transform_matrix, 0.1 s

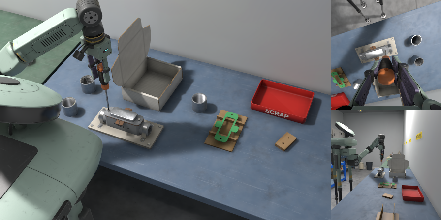R 581 64 238, 0 -1 -100, 29 96 -1, 31. Base. Camera -346 -634 1249, 61 31 -72, 41 -91 -5
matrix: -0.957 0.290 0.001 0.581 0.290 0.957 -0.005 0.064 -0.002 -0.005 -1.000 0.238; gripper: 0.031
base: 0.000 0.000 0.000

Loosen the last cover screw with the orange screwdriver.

matrix: -0.987 -0.159 0.003 0.581 -0.159 0.987 -0.005 0.066 -0.002 -0.005 -1.000 0.234; gripper: 0.000
